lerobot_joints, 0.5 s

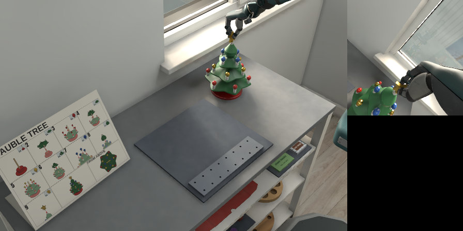R joints 1 32 94 13 0, 702 1 291, 5 0 -100, 100 -2 5, 2, tips 16 38 124, 24 55 125, 5 55 124. Torso joints 785. Camera -146 1190 1195, 52 -52 -68, -71 -71 0
{"j1.pos": 1.3, "j2.pos": 32.4, "j3.pos": 94.3, "j4.pos": 13.4, "j5.pos": -0.1, "grip.pos": 2, "thumb_x.pos": 16.1, "thumb_y.pos": 37.8, "thumb_z.pos": 123.7, "index_x.pos": 24.1, "index_y.pos": 54.7, "index_z.pos": 125.4, "middle_x.pos": 5.0, "middle_y.pos": 54.8, "middle_z.pos": 124.2, "t1.pos": 784.7}

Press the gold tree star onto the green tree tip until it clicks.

{"j1.pos": 1.3, "j2.pos": 32.1, "j3.pos": 94.2, "j4.pos": 14.3, "j5.pos": -0.1, "grip.pos": 41, "thumb_x.pos": 15.9, "thumb_y.pos": 14.0, "thumb_z.pos": 123.1, "index_x.pos": 24.1, "index_y.pos": 79.0, "index_z.pos": 124.6, "middle_x.pos": 5.0, "middle_y.pos": 78.0, "middle_z.pos": 124.4, "t1.pos": 784.5}
